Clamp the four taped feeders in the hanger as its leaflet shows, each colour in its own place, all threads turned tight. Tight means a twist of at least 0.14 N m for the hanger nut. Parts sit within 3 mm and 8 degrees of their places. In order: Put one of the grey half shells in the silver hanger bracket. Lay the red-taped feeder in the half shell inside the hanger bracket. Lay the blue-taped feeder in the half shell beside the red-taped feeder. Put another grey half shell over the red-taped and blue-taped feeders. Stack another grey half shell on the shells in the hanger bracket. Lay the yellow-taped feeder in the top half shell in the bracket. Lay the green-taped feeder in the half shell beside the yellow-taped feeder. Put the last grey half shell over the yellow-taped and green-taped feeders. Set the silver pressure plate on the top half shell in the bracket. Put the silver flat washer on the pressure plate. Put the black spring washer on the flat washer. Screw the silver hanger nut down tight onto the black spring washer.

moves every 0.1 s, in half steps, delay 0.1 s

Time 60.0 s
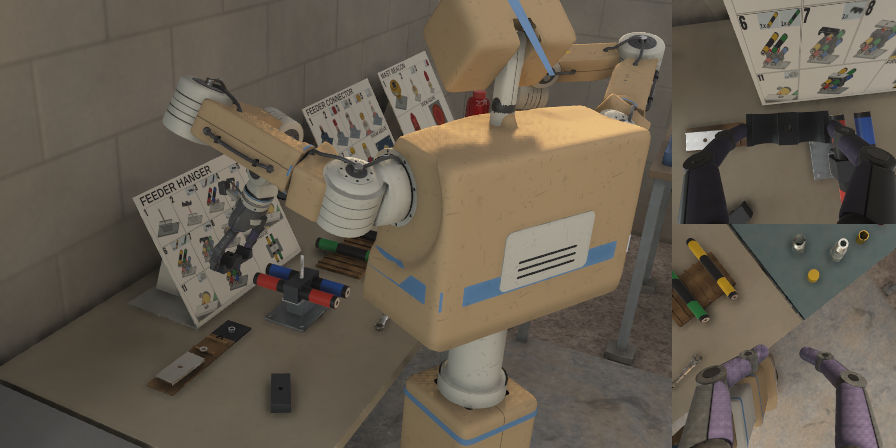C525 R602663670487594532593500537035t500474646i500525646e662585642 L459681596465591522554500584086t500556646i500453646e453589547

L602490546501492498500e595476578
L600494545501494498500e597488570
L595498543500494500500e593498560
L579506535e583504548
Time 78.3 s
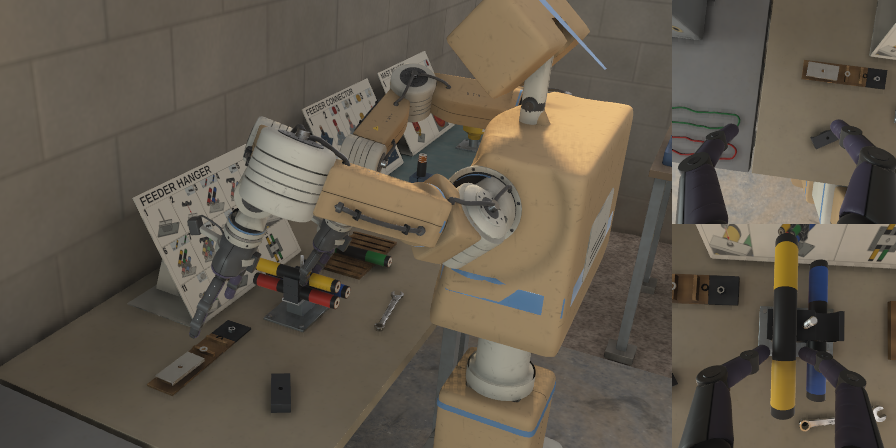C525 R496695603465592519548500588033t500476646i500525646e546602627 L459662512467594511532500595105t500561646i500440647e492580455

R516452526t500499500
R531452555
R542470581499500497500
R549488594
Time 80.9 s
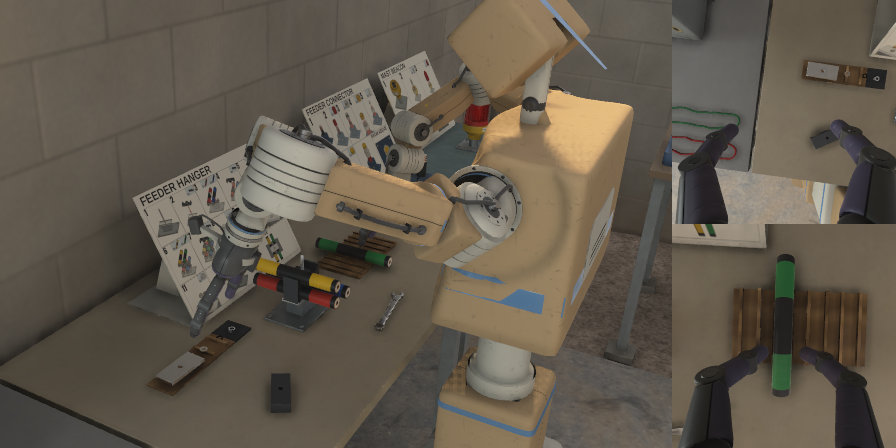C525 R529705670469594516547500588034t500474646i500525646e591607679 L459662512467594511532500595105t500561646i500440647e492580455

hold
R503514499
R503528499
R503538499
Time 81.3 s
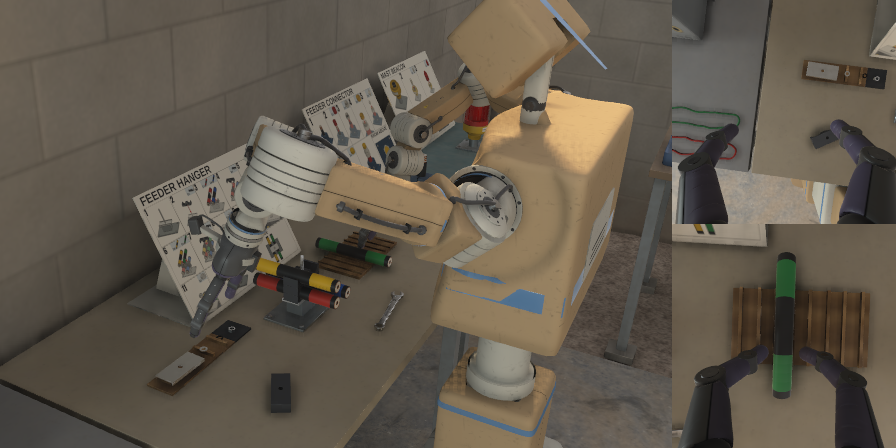C525 R529707670469594516547500588034t500474646i500525646e591608679 L459662512467594511532500595105t500561646i500440647e492580455

R503538499
R503528499
R503518499
hold
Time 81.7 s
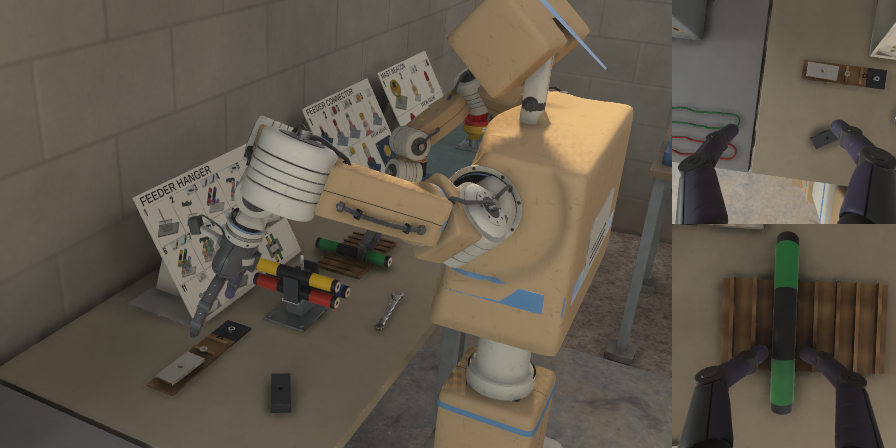C525 R529714670469594516547500588034t500474646i500525646e589613678 L459662512467594511532500595105t500561646i500440647e492580455

hold
hold
Rt500504500i500496500
hold
hold
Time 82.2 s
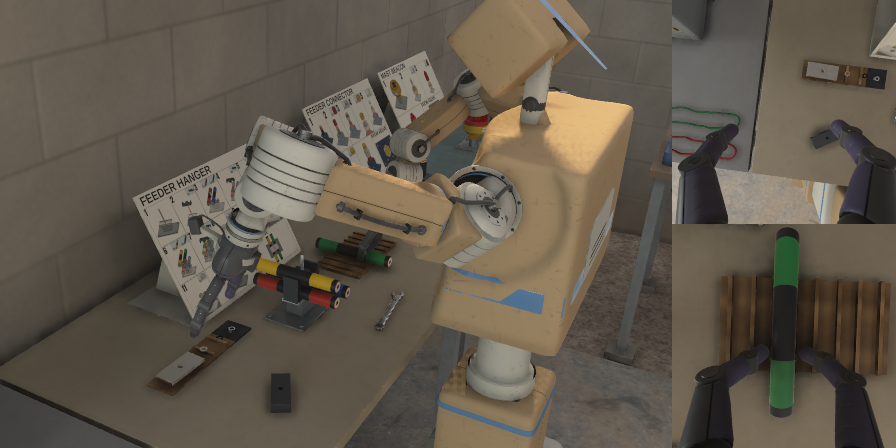C525 R529715670469594516547500588031t500476646i500524646e589614678 L459662512467594511532500595105t500561646i500440647e492580454

Rt500504500i500496500
Ri500496500
Rt500504500i500496500
Rt500504499i500493498
Rt500515494i500477490
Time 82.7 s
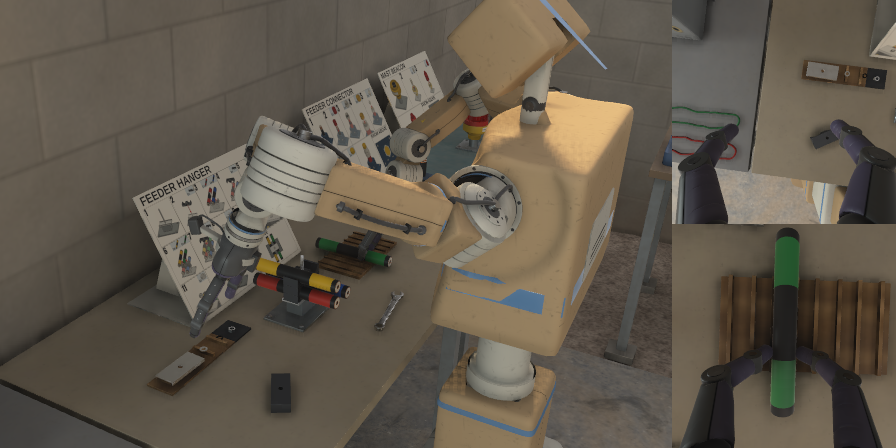C525 R529715670469594516547500588024t500480646i500520647e589614678 L459662512467594511532500595105t500561646i500440647e492580455

Rt500524488i500464480
Rt500527486i500462478
R503496499t500527486i500462478
R503482499
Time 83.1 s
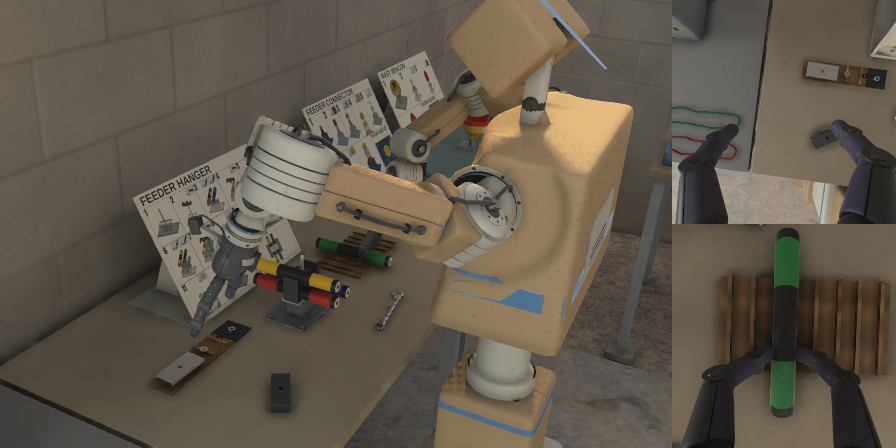C525 R529715670469594516547500588020t500482645i500518645e589614678 L459662512467594511532500595105t500561646i500440647e492580455

R501466498t500526487
R498450495
R495440487
R486432466
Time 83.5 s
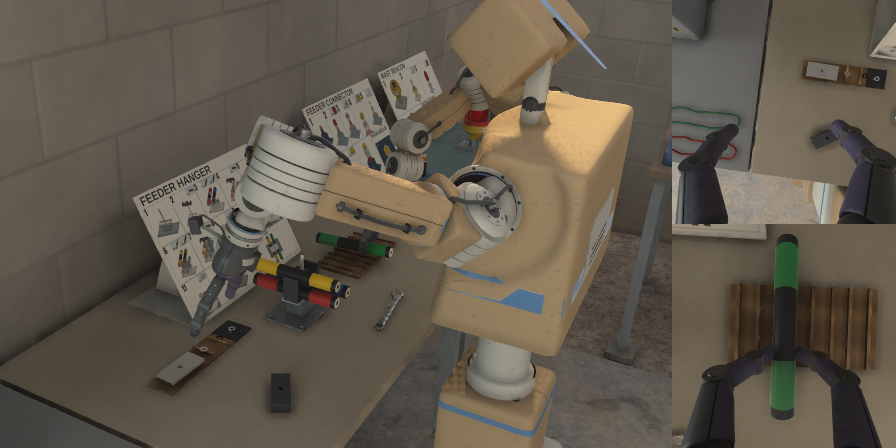C525 R529708669469594516547500588020t500482645i500518645e590611679 L459662512467594511532500595105t500561646i500440647e492580455

R476430446
R467436428502500501500
R462444419e431462459
R462454414502500501500e425464449
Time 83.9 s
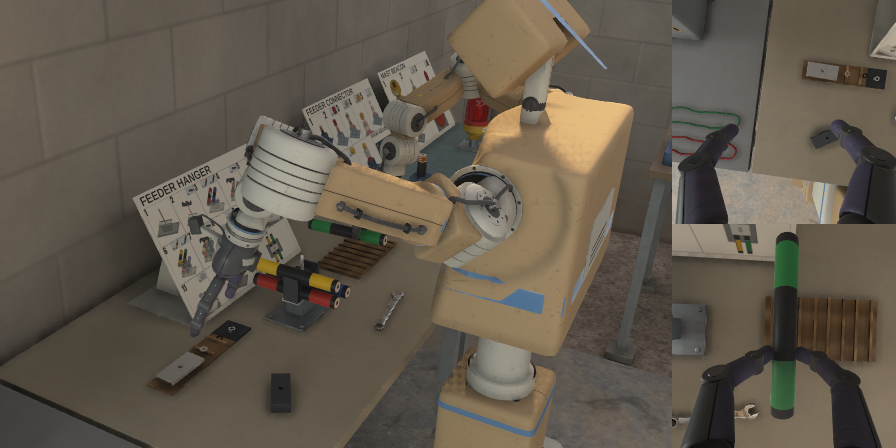C525 R523695657468593517547500588020t500482645i500518645e584603676 L459662512467594511532500595105t500561646i500440647e492580455

R460458411
R459466408501500503500
R459470408
R460476409501498503500
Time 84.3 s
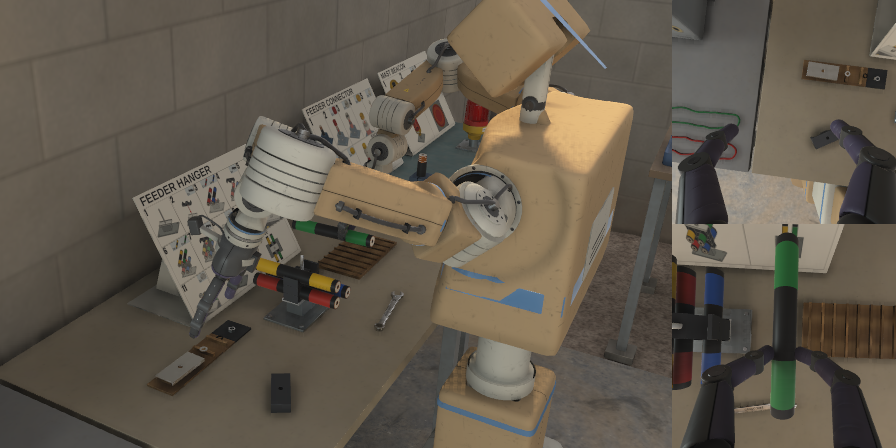C525 R514687639467593518547500588020t500482645i500518645e568597664 L459662512467594511532500595105t500561646i500440647e492580455

R459482408501498503500
R460492411501500503500
R464502420501500503500
R477514444
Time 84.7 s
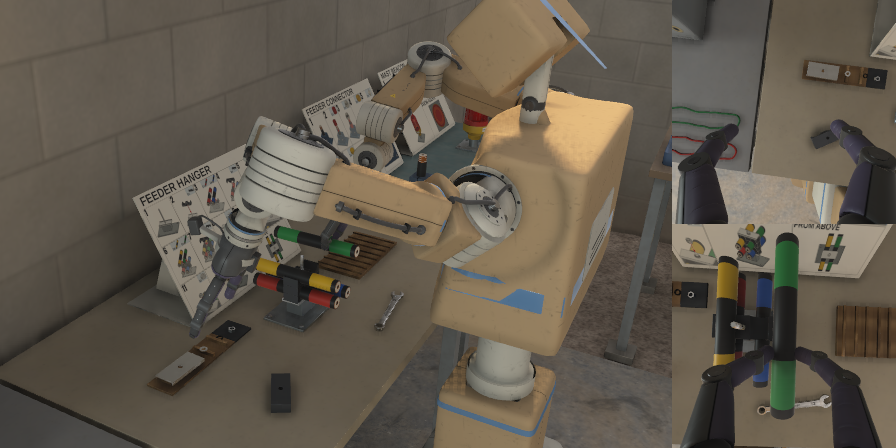C525 R505685620466592519547500588020t500482645i500518645e555595649 L459662512467594511532500595105t500561646i500440647e492580455

R489520468
R498514490
hold
hold
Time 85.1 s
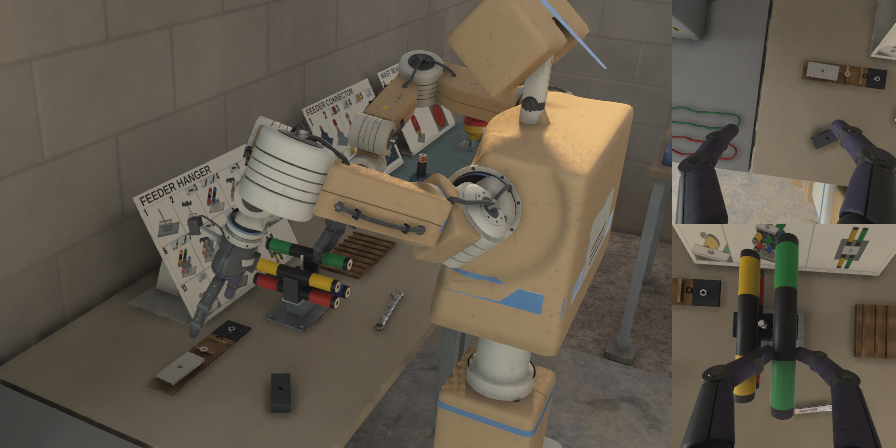C525 R502688614466592518547500588020t500482645i500518645e551599641 L459662512467594511532500595105t500561646i500440647e492580455

hold
hold
hold
R504498502
R505498503
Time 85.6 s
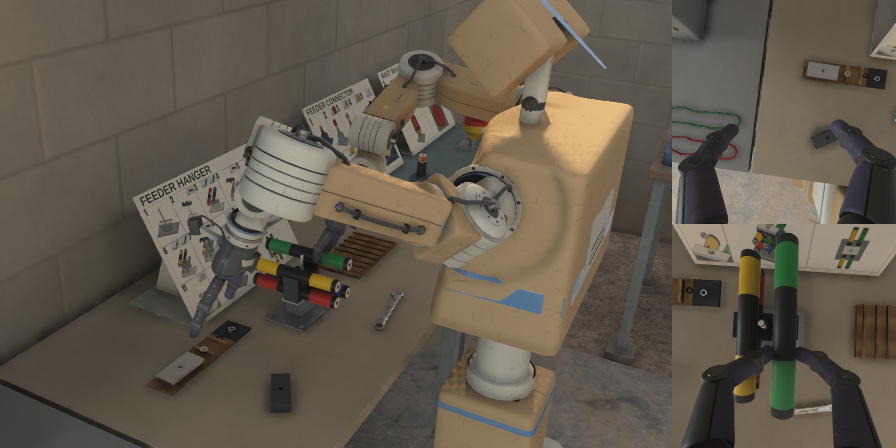C525 R502688614466592518547500588020t500482645i500518645e551599641 L459662512467594511532500595105t500561646i500440647e492580455

hold
hold
hold
R501498498500502500500
R500500496
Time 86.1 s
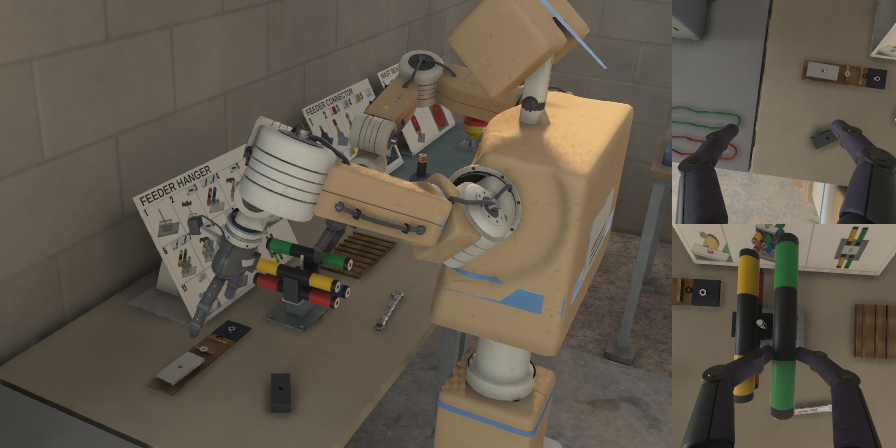C525 R502688614466592518547500588020t500482645i500518645e551599641 L459662512467594511532500595105t500561646i500440647e492580455

R501510498
R502520501
R504522502
R504520500
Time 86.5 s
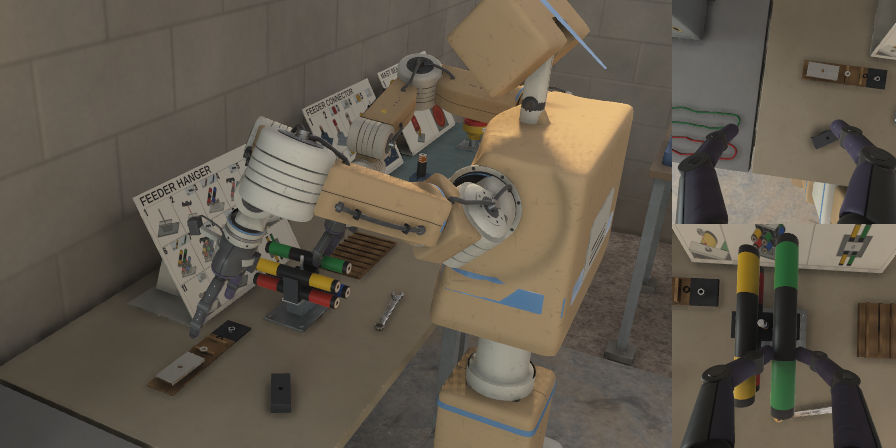C525 R502691614466592519547500588020t500482645i500518645e550601640 L459662512467594511532500595105t500561646i500440647e492580455

R504514500501500503500
R504508502
R504502502
hold
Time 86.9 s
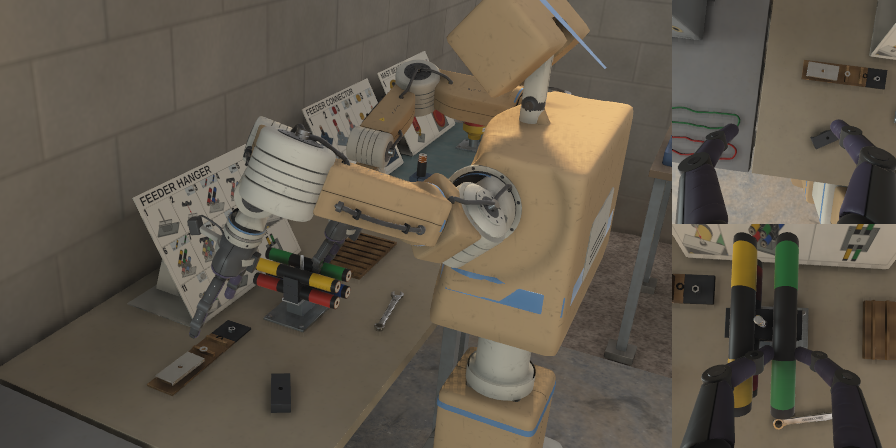C525 R502695614465592519547500588020t500482645i500518645e550603640 L459662512467594511532500595105t500561646i500440647e492580455

hold
Rt500514495i500479492
Rt500500501i500499500
Rt500498500i500502500
Rt500496500i500504500
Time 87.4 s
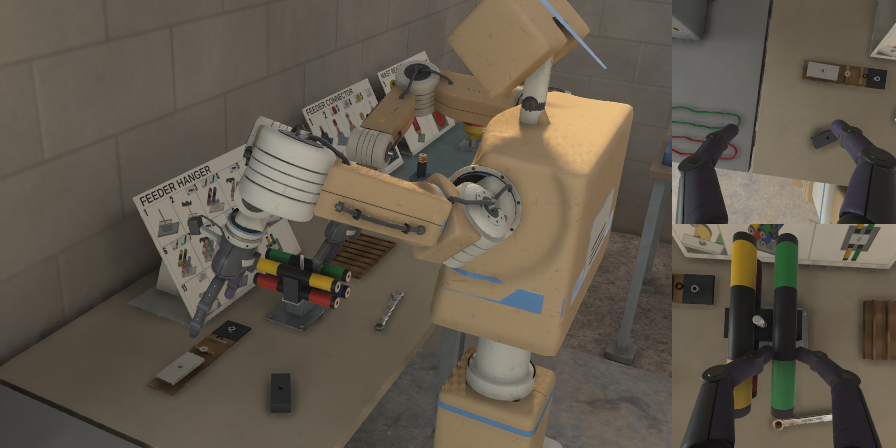C525 R502695614465592519547500588022t500481645i500519646e550603640 L459662512467594511532500595105t500561646i500440647e492580455

Rt500497499
hold
Ri500502500
Rt500498500i500502500
R503488499t500498501i500502500 L508502506
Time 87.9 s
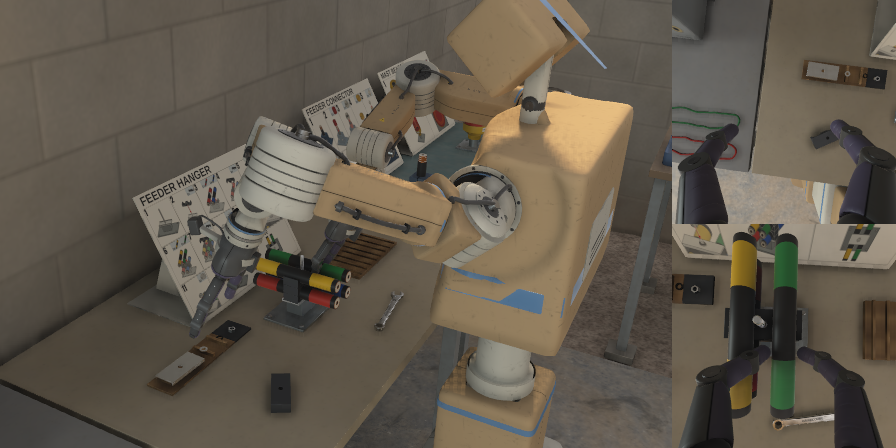C525 R502695614465592519547500588030t500477645i500523646e550603640 L459662512467594511532500595105t500561646i500440647e492580455

R503472499t500498501i500502500 L516514512500496500500
R509448509 L528528525500492500500
R518426522498502499500e521432517 L543540539501490498500
R531418540498504499500e533418528 L555550552501486498500
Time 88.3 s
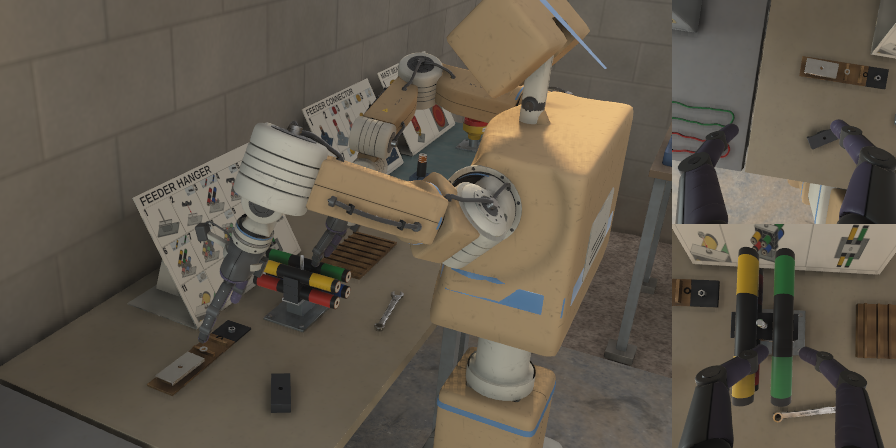C525 R503688615465592519548500588034t500474646i500525646e551600641 L463666515467594510528500596105t500561646i500440647e490580458

R547424559499506497500 L561554557499480497500
R557436573499506497500 L565558559499478497500
R563448580499506497500 L563564558501478498500
R564456583499508497500e575454560 L556570550501478498500
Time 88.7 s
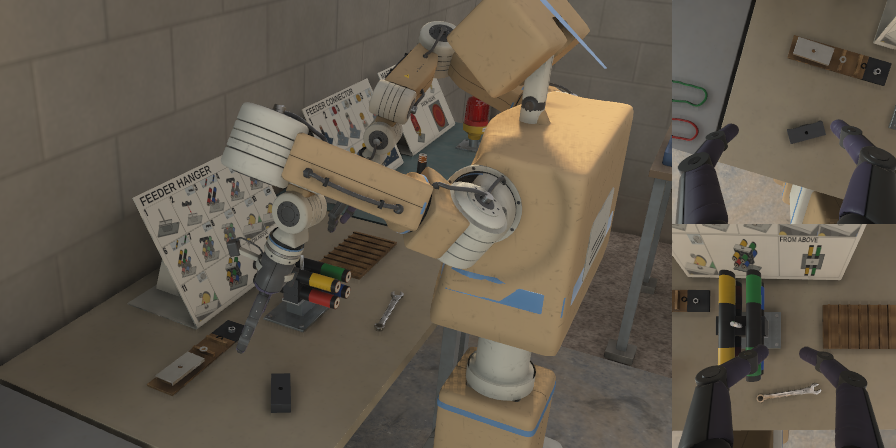C525 R512673627466592519551501586034t500474646i500525646e560585651 L475679527468594504515500599105t500561646i500440647e484581480

R567460585500508496500e582456556 L549578545501476498500
R567466585498508495500e587474559 L539582533501478498500
R566472584497508496500 L527584522502482501500
R566476584499508497500 L516572512502488501500
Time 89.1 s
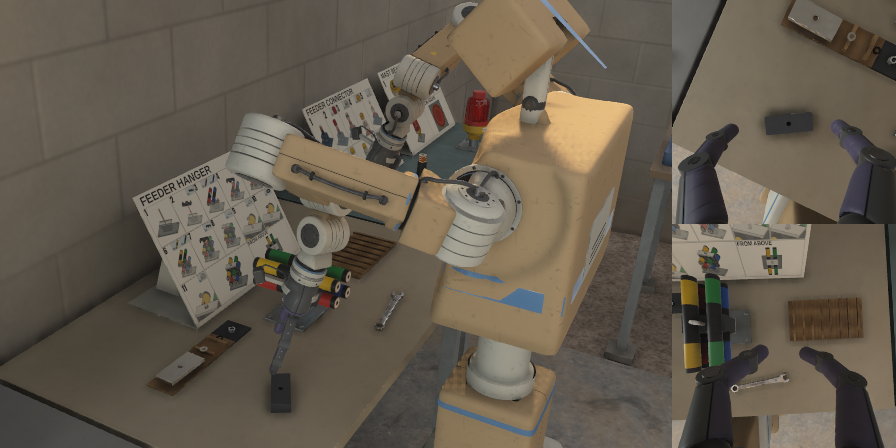C525 R525666645469593520555501583034t500474646i500525646e578577664 L484696535468595499499500600105t500561646i500440647e481592504

R568476587500508496500 L509556504500492500500
R564480583500508496500 L503532499e501522512
R563486580501506498500 Le500510504
R555492570501504498500 L502500496502500501500
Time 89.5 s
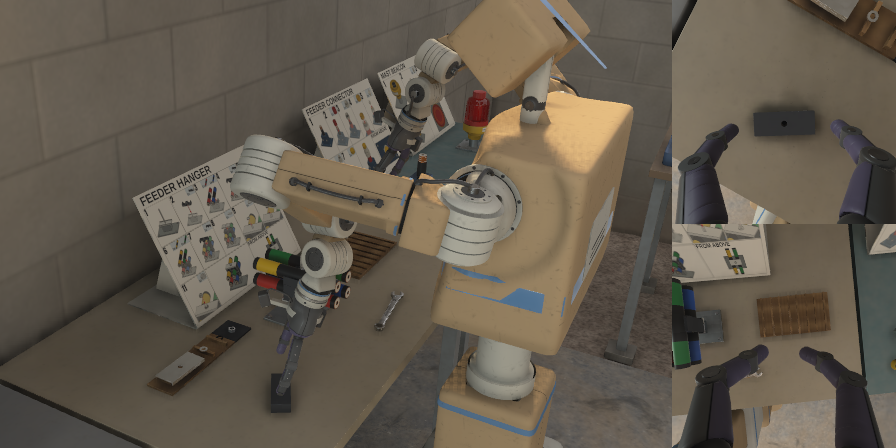C525 R539662663472594520560501580034t500474646i500525646e598579675 L485707537468595497494501600105t500561646i500440647e482602511

R539498551501504498500
R525502530
L499498497
hold
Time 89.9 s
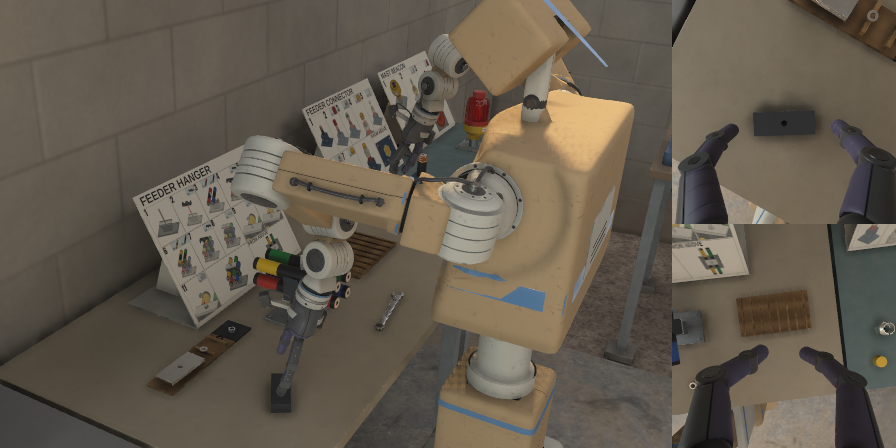C525 R546662673473594520561501579034t500474646i500525646e612584679 L485706537468595498494500600105t500561646i500440647e481603511

hold
hold
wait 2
R500496496 L502498496
R499496493
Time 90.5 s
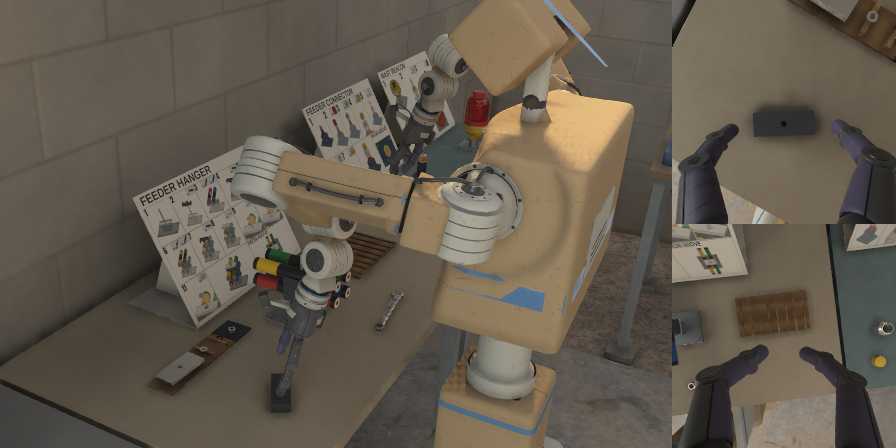C525 R546662673473594521561500579034t500474646i500525646e612584679 L485706537468595498494500600105t500561646i500440647e481603511

hold
L502498496
R501496498
L502500496
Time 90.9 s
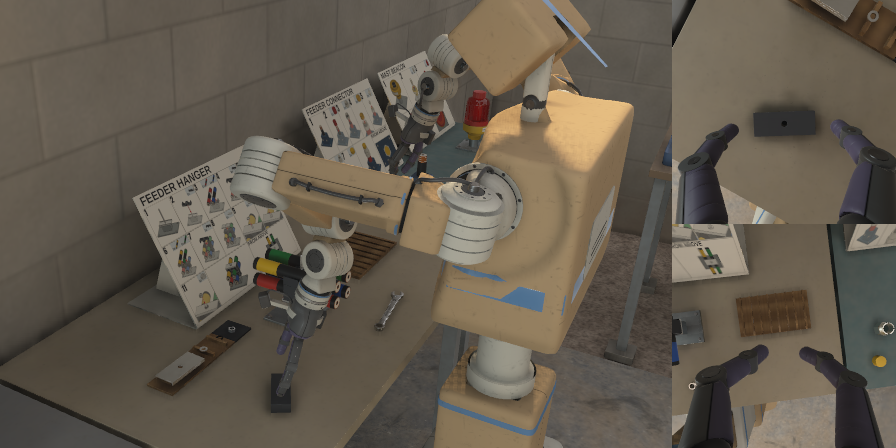C525 R546662673473594521561500579034t500474646i500525646e611584679 L485706536468595498494500600105t500561646i500440647e481603511

L502510496
L502522496e496530494
L501530498e494544490
L501532498
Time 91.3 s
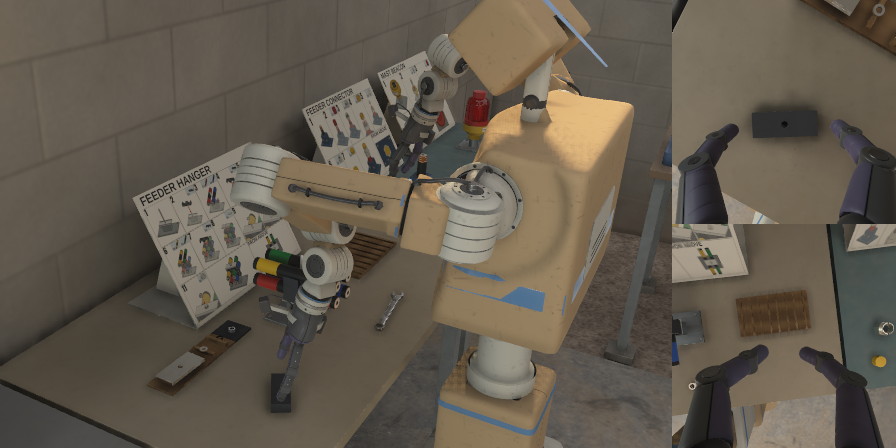C525 R546662673473594521561500579034t500474646i500525646e611584679 L485710536468595498493500600105t500561646i500440647e481605511

L502530496
L502528496
L501522498
L501512498e499520493
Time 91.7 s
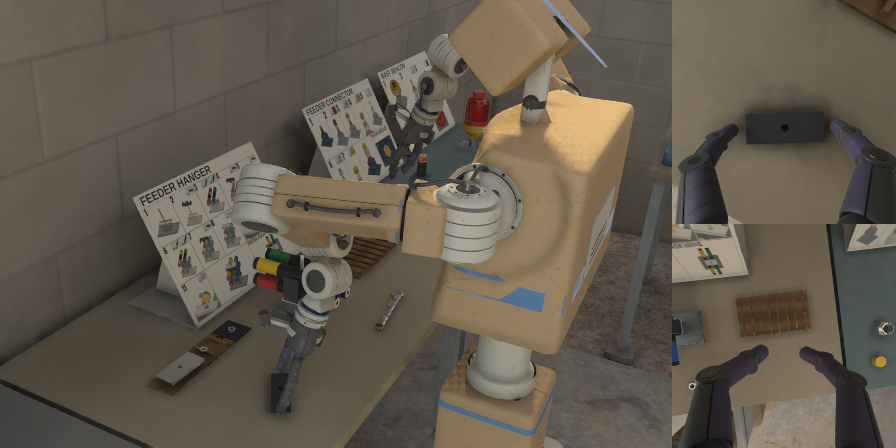C525 R546662673473594521561500579034t500474646i500525646e612584679 L485717536468595498493500600105t500561646i500440647e481613510

L502504496
L502500496
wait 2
Lt500495500i500505500
hold
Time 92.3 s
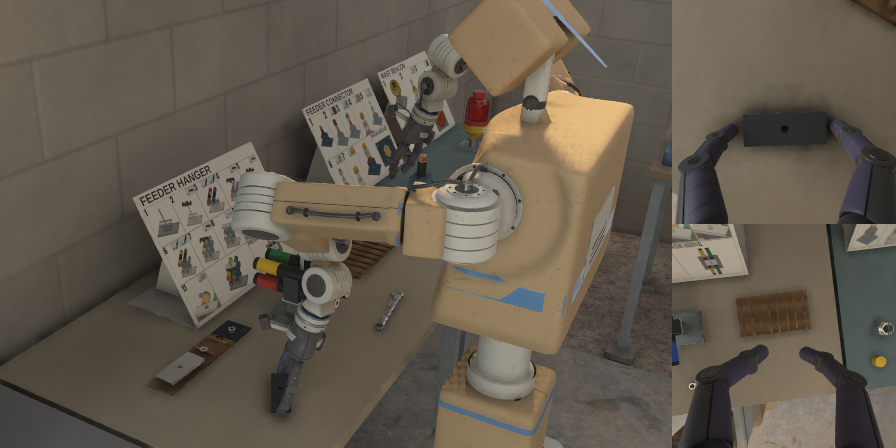C525 R546662673473594521561500579034t500474646i500525646e612584679 L485718536468595498494500600105t500561646i500440647e481615509

hold
Lt500498500i500505500
Lt500498500i500505500
Lt500503500i500505500
Li500505500
Li500505500
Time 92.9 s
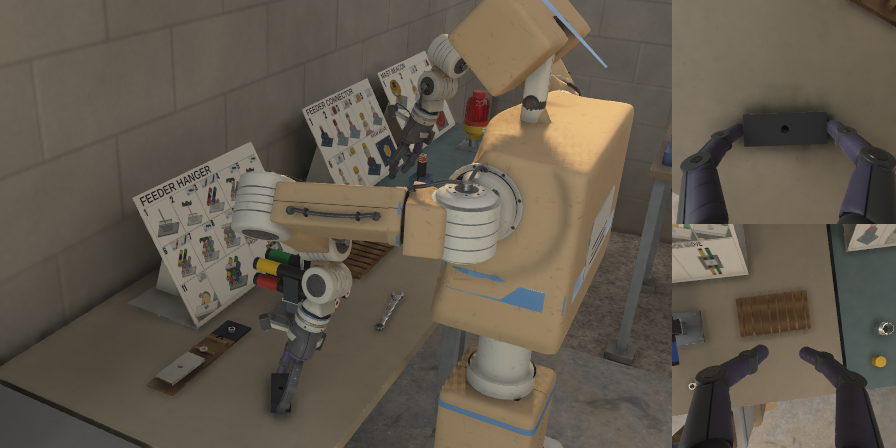C525 R546662673473594521561500579034t500474646i500525646e612584679 L485718536468595498494500600092t500556646i500448647e481615509

Li500505500
Li500505500
Li500505500
Lt500492500i500505500
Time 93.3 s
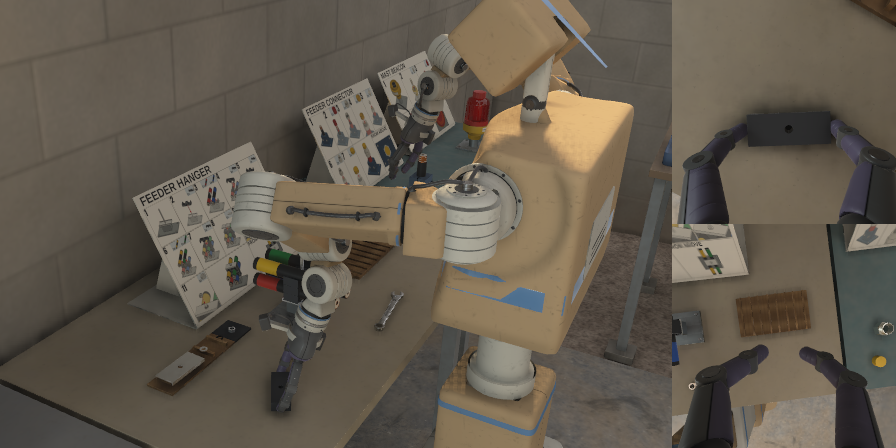C525 R546662673473594521561500579034t500474646i500525646e612584679 L485718536468595498494500600091t500560646i500452647e481615509

Lt500485501i500513500
Lt500479501i500522498
L501490498t500480500i500526497
L501474498t500481500i500528496
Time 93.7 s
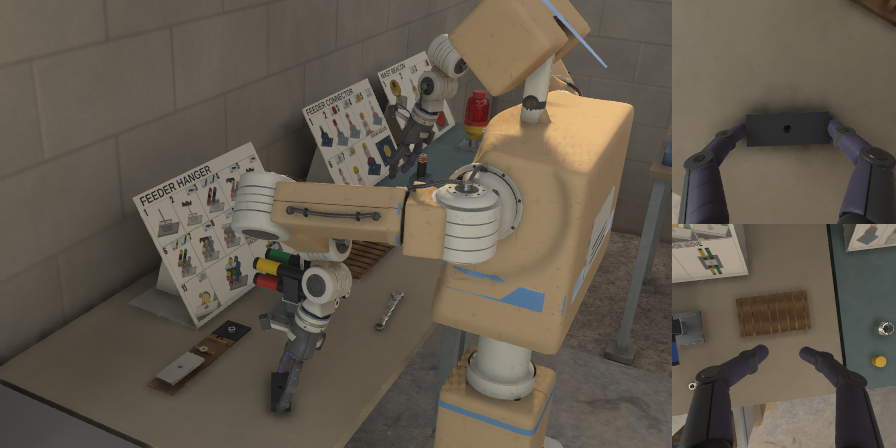C525 R546662673473594521561500579034t500474646i500525646e612584679 L485718536468595498494500600086t500556646i500453647e481615509

L499450497500502500500
L499428497500506500500i500527497
L496410498500512500500
L492400498500518500500
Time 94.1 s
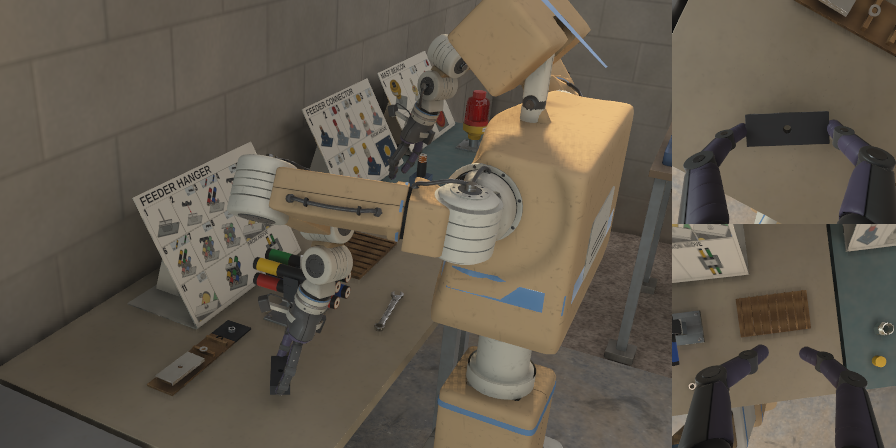C525 R546662673473594521561500579034t500474646i500525646e612584679 L485706536468595499497500600086t500555646i500453647e480608508

L484396501500520500500
L476396504498522499500
L465404507498522499500
L457412510500520500500e515440452
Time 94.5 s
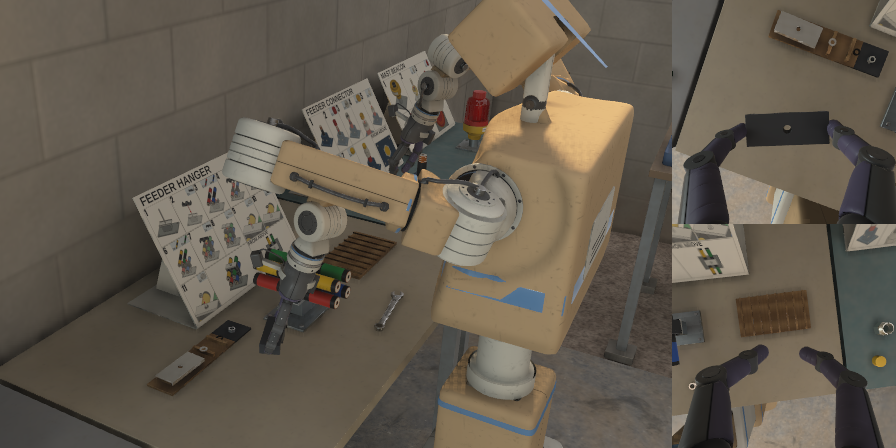C525 R546662673473594521561500579034t500474646i500525646e612584679 L481685537468595504512500599086t500555646i500453647e480591499

L457428510500514500500
L464450509499508502500
L477470506500504500500
L488486501
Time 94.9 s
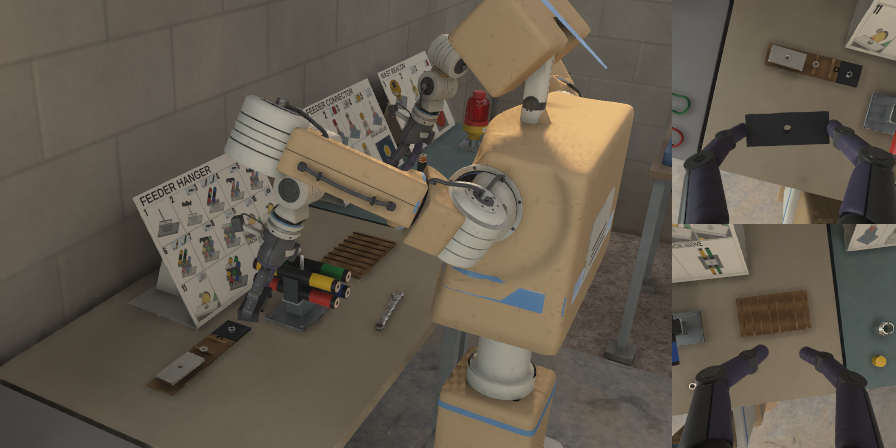C525 R546662673473594521561500579034t500474646i500525646e612584679 L473672540469595506521500598086t500555646i500453647e483582491

hold
hold
hold
B501499496
B505495482
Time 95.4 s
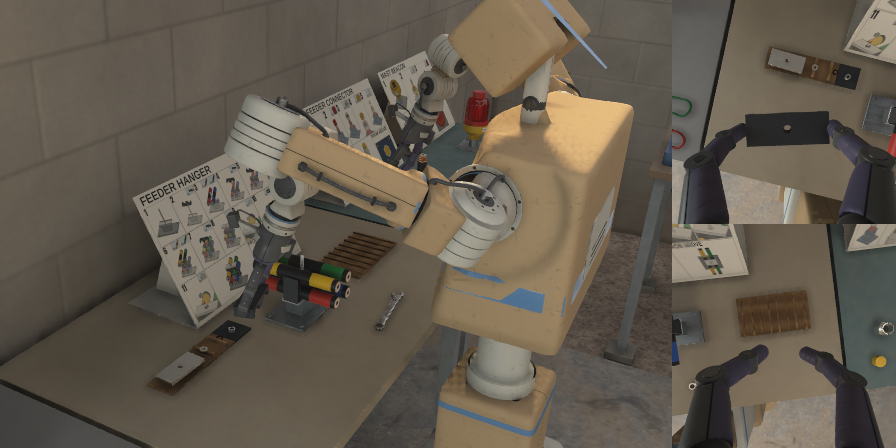C525 R546662673473594521561500579034t500474646i500525646e612584679 L472672540469595507521500598086t500555646i500453647e483581490

B509489464
B513484449
L504498506499500502500 B516481440
B517480437
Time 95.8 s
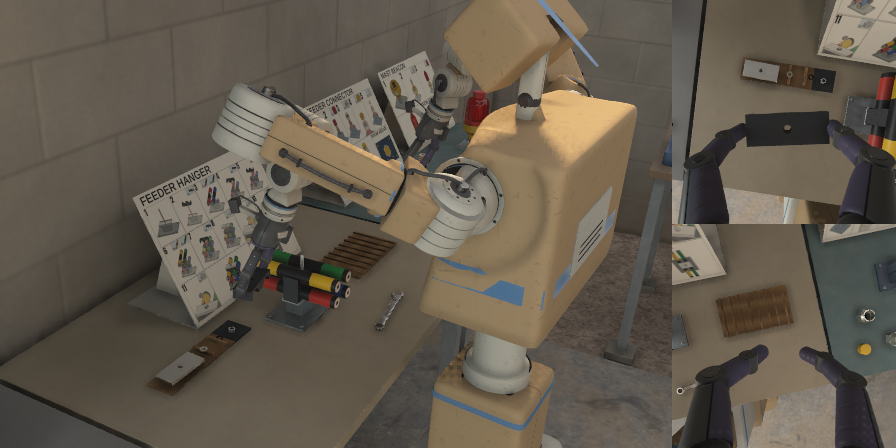C525 R559662683476594524570500572034t500474646i500525646e622584681 L470672559470595510532500595086t500555646i500453647e477581504

B515482442
B511486454
B507491471
hold
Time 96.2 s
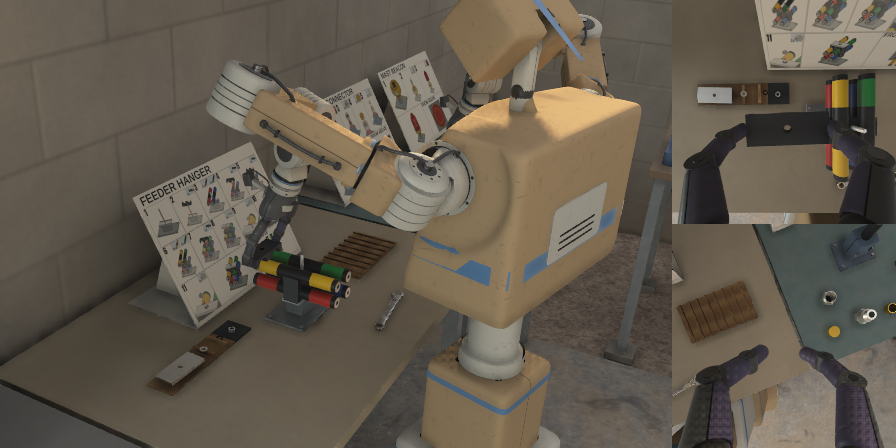C525 R579663695479594527580500560034t500474646i500525646e643584683 L473672587471595514546501589086t500555646i500453647e470581533

hold
L498498495
hold
hold
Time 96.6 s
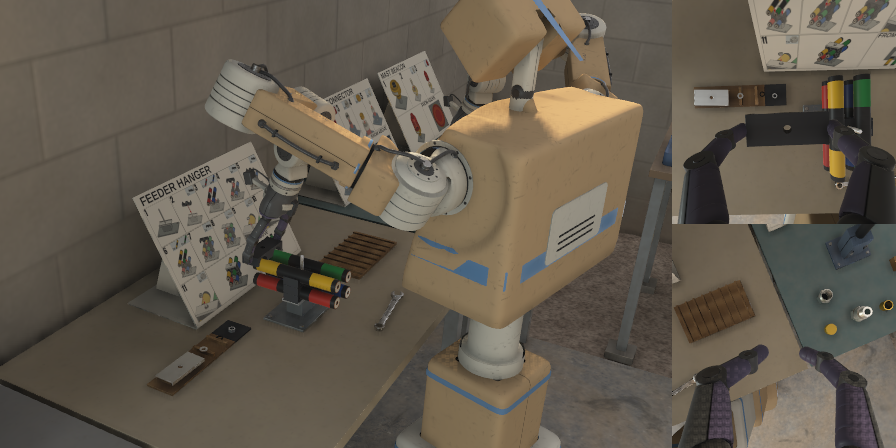C525 R580662695480594528580500560034t500474646i500525646e645584683 L472672587471595515547500588086t500555646i500453647e470581536

hold
hold
hold
L510500507
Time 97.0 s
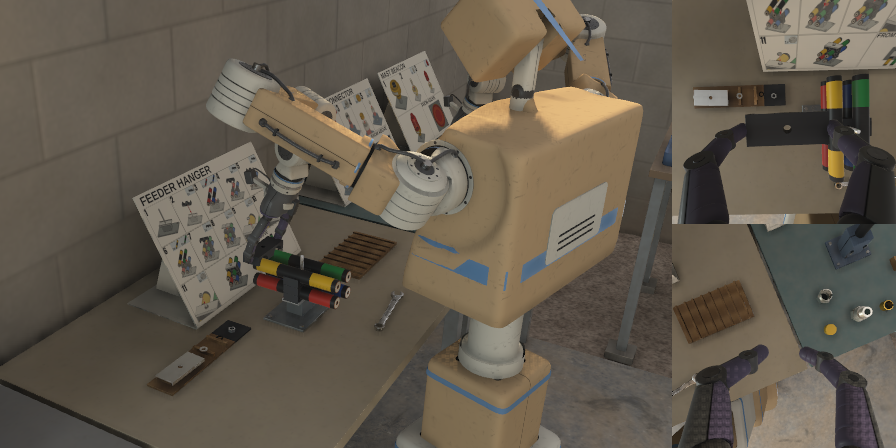C525 R580662695480594527580500560034t500474646i500525646e645584683 L473672587471595515547500588086t500555646i500453647e470581536

L520504523
L533506541e523498556
L544506555e539488571
L554508567e549492582
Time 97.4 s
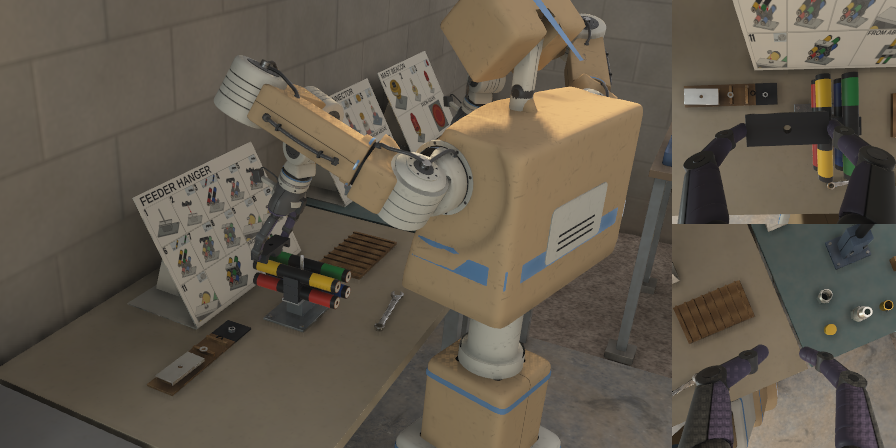C525 R580662695480594527580500560034t500474646i500525646e645584683 L477673594471595515547501588086t500555646i500453647e472581542

L557512569
L553520564
L547528554
L528530534
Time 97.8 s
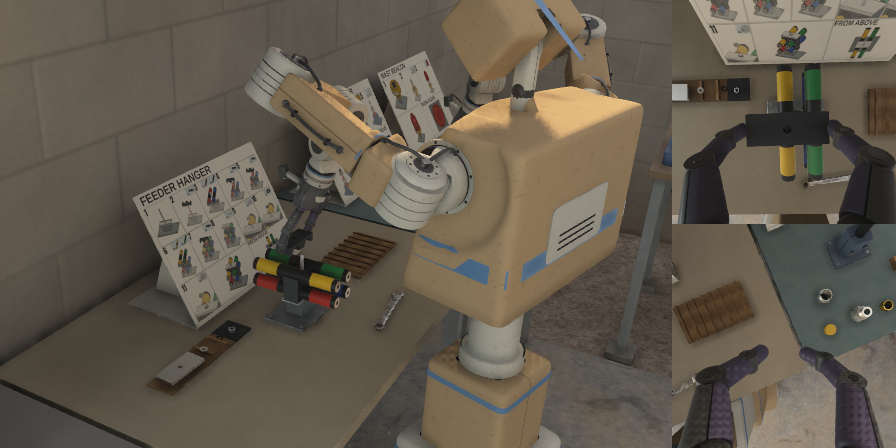C525 R580662695480594527580500560034t500474646i500525646e645584683 L488677608471595514546501589086t500555646i500453647e483582559

L515528514
L504516502
hold
hold
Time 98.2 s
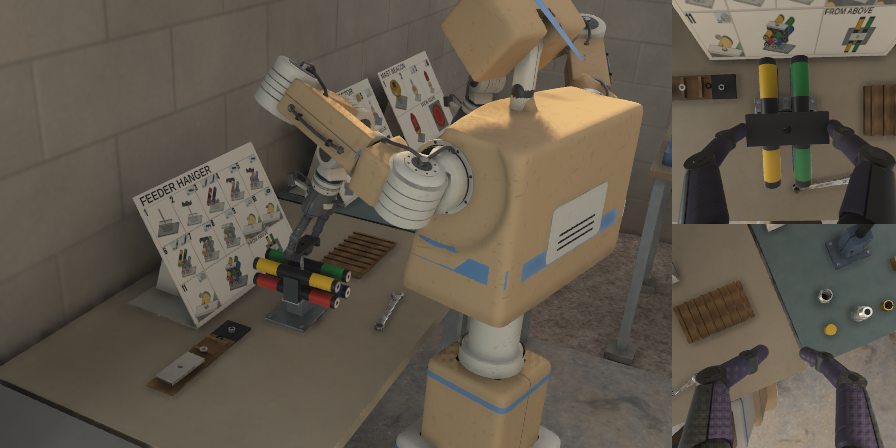C525 R580662695480594527580500560034t500474646i500525646e644584683 L491682612471595515547501589086t500555646i500453647e486586565

hold
L501498494
L499500493
L499506493
L498512495
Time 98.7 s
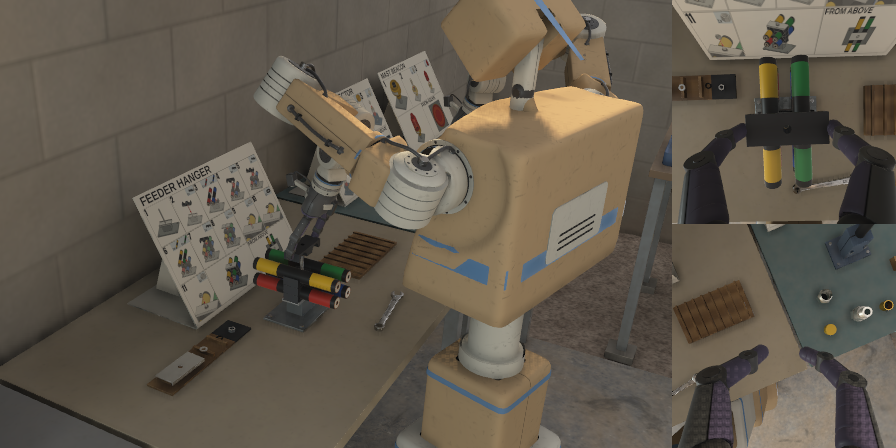C525 R580662695480594527580500560034t500474646i500525646e645584683 L491682611471595515547500588086t500555646i500453647e486587565

L500518496
L502524496
L502530496
L499532497
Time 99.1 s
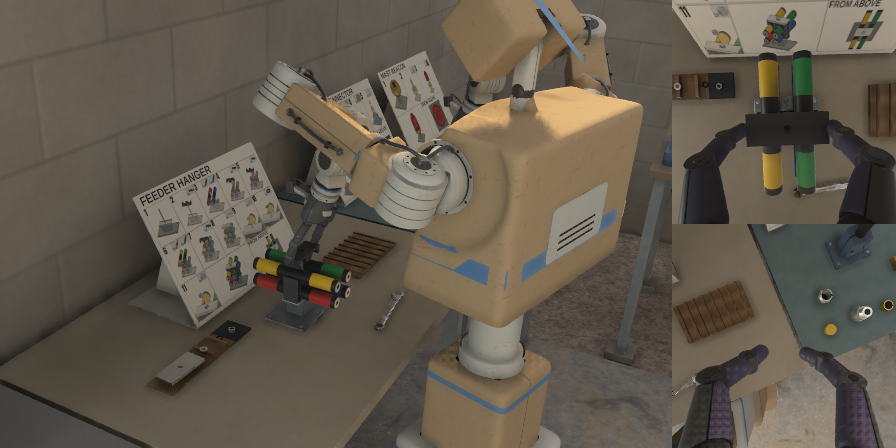C525 R580662695480594527580500560034t500474646i500525646e645584683 L491686611471595515547500588086t500555646i500453647e485589566

L499524497
L502514496503500499500
L502506496
hold
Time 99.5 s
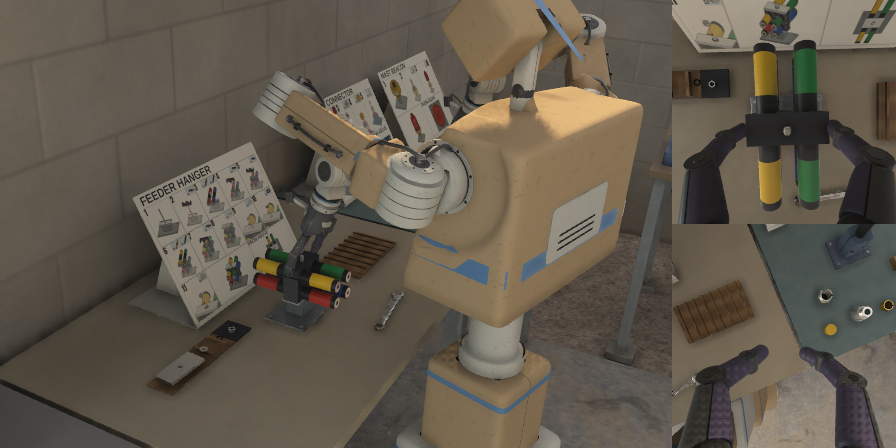C525 R580662695480594527580500560034t500474646i500525646e645584683 L491692611471595515547500589086t500555646i500453647e485594567

hold
Lt500486500i500520498
Lt500495500i500507500
Lt500501500i500499500
Lt500503500i500497500
Lt500505500i500495500
Lt500509500i500487500
Lt500505500i500489500
